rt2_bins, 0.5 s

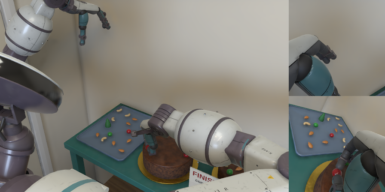R 633 -25 943, 4 4 -100, 70 71 5, 4, tips 24 39 133, 27 73 135, 9 55 81. L 790 344 1290, 22 -1 -97, -97 12 -22, 119, tips 22 14 152, 30 -130 154, 6 -130 154. Camera -131 -520 1726, 71 48 -52, 55 -84 -2

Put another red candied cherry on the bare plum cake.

0 126 122 128 128 128 128 255 128 128 128 128 128 128 128 128 128 128 128 128 128 128 128 0 128 128 128 128 128 128 128 128 128
